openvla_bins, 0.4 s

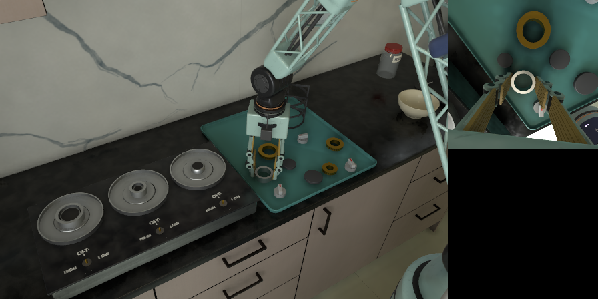R 130 66 1235, 1 76 65, 98 11 -14, 59. Camera 1737, -1 -76 -65

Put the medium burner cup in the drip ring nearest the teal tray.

128 120 121 128 128 128 74
